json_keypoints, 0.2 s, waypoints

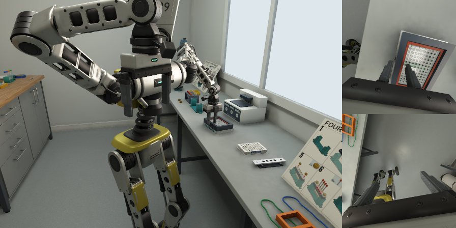R 356 -315 432, 0 0 -100, 0 -100 0, 110. L 50 494 50, 0 0 -100, 44 90 0, 34. Base. Camera 740 -666 604, -62 70 -35, 75 67 0
{"right": {"points": [355.6, -314.9, 551.8, 355.7, -249.8, 431.9, 355.7, -379.8, 431.8]}, "left": {"points": [50.6, 493.8, 170.4, 61.8, 518.4, 50.4, 38.2, 470.1, 50.3]}, "base": [0.0, 0.0, 0.000]}

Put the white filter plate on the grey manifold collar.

{"right": {"points": [355.5, -315.2, 552.3, 355.6, -250.0, 432.4, 355.6, -380.0, 432.2]}, "left": {"points": [49.8, 494.9, 172.9, 61.9, 518.3, 52.7, 38.0, 470.1, 53.0]}, "base": [0.4, -0.1, 0.000]}
